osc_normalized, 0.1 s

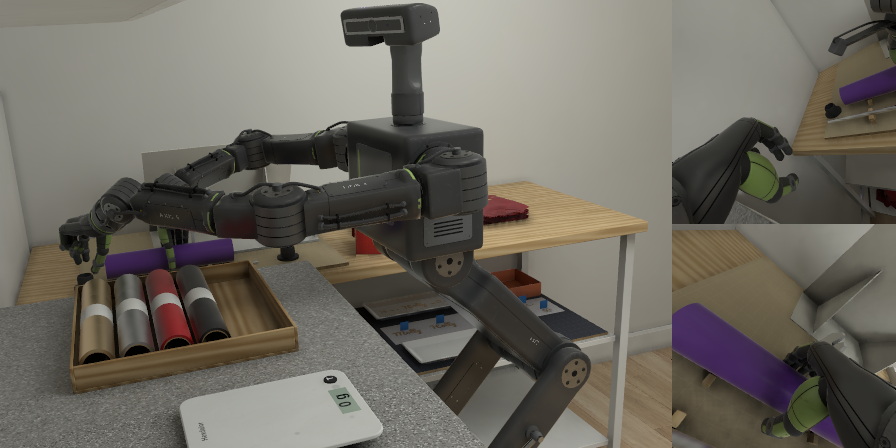R 461 -433 41, 0 0 -100, -8 -100 0, 78, tips 15 0 124, 21 93 126, 4 93 126, -12 93 121, -27 94 107. L 653 -160 153, 18 -30 -94, -47 81 -35, 26, tips 15 -26 124, 24 -67 125, 6 -67 125, -10 -40 66, -21 -39 60. Base. Camera 676 1234 579, -35 -89 -28, -92 38 -5

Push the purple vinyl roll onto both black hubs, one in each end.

[0.002, 0.001, -0.029, 0.000, 0.000, 0.000, -0.44, 0.000, 0.007, 0.000, 0.000, 0.022, 0.000, 0.000, -0.006, 0.000, 0.000, -0.008, 0.000, 0.000, -0.006, -0.004, 0.000, 0.000, 0.000, 0.000, 0.000, 0.000, 0.46, 0.000, 0.000, 0.000, 0.000, 0.000, 0.000, 0.000, 0.000, 0.000, 0.000, 0.000, 0.000, 0.000, 0.000, 0.000, 0.000, 0.000, 0.000]
